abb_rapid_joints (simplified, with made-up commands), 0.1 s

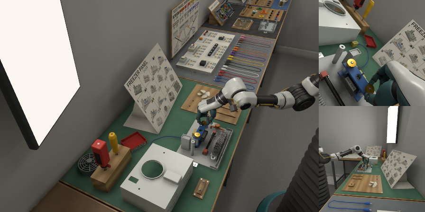R joints 18 14 90 -2 -70 23, 546 -362 82, 7 -3 -100, 92 -38 7, 9, tips 14 30 125, 16 62 125, 6 45 63, -10 42 56, -22 42 51. Torso joints 448. Base. Camera 994 415 927, -22 -73 -64, -95 32 -3
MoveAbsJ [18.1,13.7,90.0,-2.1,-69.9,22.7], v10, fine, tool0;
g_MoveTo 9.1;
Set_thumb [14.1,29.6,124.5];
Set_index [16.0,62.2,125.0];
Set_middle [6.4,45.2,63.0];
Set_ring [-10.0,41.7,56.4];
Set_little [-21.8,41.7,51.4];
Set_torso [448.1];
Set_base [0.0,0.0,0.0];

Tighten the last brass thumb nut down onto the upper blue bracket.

MoveAbsJ [19.2,10.6,87.9,-11.9,-71.6,32.9], v400, fine, tool0;
g_MoveTo 0.0;
Set_thumb [20.2,71.1,103.6];
Set_index [22.9,24.9,104.3];
Set_middle [6.4,45.3,63.2];
Set_ring [-10.2,41.8,56.2];
Set_little [-21.1,41.0,52.1];
